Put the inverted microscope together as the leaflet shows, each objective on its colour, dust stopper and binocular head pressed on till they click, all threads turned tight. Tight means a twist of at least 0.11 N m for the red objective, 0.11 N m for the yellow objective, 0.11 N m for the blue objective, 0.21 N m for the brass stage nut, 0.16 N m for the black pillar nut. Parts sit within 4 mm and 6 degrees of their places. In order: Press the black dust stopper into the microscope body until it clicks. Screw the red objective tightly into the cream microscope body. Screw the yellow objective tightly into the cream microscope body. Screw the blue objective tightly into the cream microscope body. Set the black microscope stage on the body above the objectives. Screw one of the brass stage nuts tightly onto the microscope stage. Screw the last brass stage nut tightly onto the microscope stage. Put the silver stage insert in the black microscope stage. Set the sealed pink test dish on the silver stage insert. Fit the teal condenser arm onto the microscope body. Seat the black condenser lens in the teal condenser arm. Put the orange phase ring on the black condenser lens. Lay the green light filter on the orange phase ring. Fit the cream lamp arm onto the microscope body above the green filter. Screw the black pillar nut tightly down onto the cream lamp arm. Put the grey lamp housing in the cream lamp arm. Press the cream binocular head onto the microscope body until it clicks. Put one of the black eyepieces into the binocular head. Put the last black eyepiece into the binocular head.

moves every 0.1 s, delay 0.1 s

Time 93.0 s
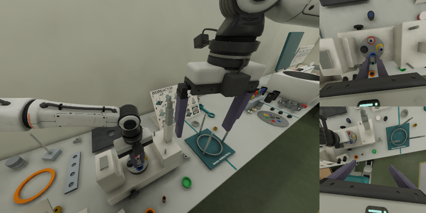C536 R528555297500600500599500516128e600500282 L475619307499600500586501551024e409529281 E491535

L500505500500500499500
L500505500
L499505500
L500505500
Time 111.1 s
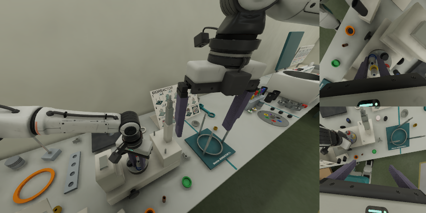C536 R528554297500600500599500516128e600499282 L475625307500600500400500509031e408534281 E491535

L500500500500447501500e502499501
L500501500500448501500
L500501500500448500500e500499500
L500500500500448500500
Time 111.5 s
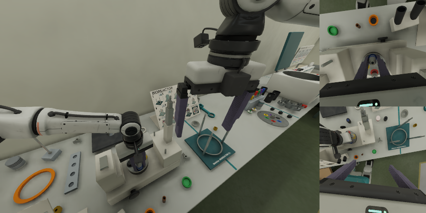C536 R528555297500600500599500516128e600500282 L475625307499600500419499442031e408535282 E491535

L500499500500448500500e501496500
L500500500500447500500
L500500500500447500500
L500500500500448500500
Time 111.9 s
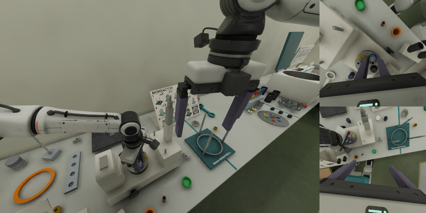C536 R528554297500600500599500516128e600499282 L475625307500600500486500401031e408533281 E491535

L500500500500448500500e500498500
L500500500500448500500
L500500500500448500500e501496500
L500500500500447500500
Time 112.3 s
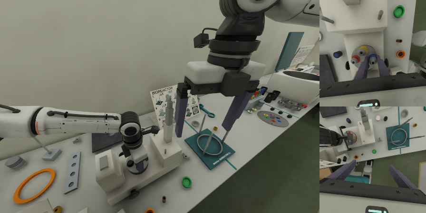C536 R528555297500600500599500516128e600500282 L475625307500600500561500421031e408534281 E491535

L500500500500447500500
L500500499500448500500
L500500499499448500500e500499500
L500500500500448500500
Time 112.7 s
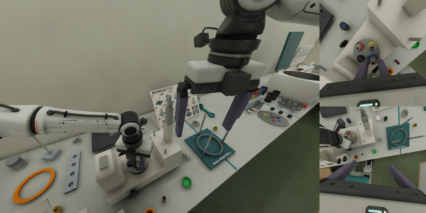C536 R528554297500600500599500516128e600499282 L475625307500600500600500490031e408533281 E491535

L500500501500448500500e501495500
L500500500500448500500
L500500500500447500500
L500500500500447500500
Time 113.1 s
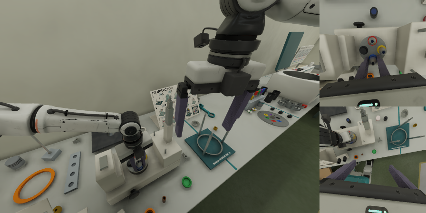C536 R528554297500600500599500516128e600500282 L475625307500600500576500565031e409532282 E491535

L500500500500451500500e501496500
L500500500501470500500
hold
L500500500
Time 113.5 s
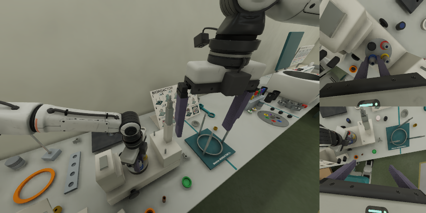C536 R528554297500600500599500516128e600500282 L475625307500600500520500598031e409531282 E491535

L500500500500500499486
hold
hold
hold
